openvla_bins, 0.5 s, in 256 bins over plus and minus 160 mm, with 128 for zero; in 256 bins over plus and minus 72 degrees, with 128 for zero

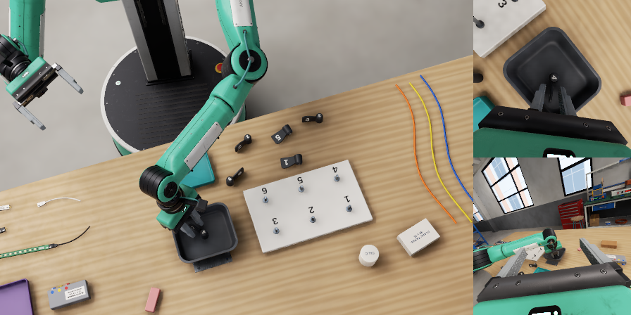R -411 -118 1482, 73 63 -26, -68 71 -19, 110. L -109 180 1646, 35 57 75, -54 77 -34, 27. Camera 1599, -5 -42 -90

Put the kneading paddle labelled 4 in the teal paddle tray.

128 128 128 128 128 128 255 128 128 128 128 128 128 0
